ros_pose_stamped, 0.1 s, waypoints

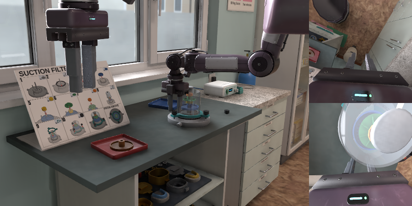R 490 -314 69, -1 0 -100, -97 24 1, 32. L 400 497 334, 0 0 -100, 0 100 0, 30. Base. Camera 92 948 438, 35 -90 -25, -93 -37 1
right_pose: {position: {x: 0.4897, y: -0.3137, z: 0.0692}, orientation: {x: 0.616, y: -0.788, z: -0.001, w: 0.003}}
right_gripper: {position: 0.0321}
left_pose: {position: {x: 0.4004, y: 0.4965, z: 0.3340}, orientation: {x: -0.001, y: -1.000, z: 0.000, w: 0.001}}
left_gripper: {position: 0.0303}
base: {forward: 0.0000, left: 0.0000, turn_left: 0.000}

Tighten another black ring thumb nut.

right_pose: {position: {x: 0.4902, y: -0.3142, z: 0.0702}, orientation: {x: 0.615, y: -0.789, z: -0.001, w: 0.003}}
right_gripper: {position: 0.0121}
left_pose: {position: {x: 0.4000, y: 0.4965, z: 0.3341}, orientation: {x: 0.000, y: -1.000, z: 0.001, w: 0.000}}
base: {forward: 0.0002, left: 0.0005, turn_left: 0.000}
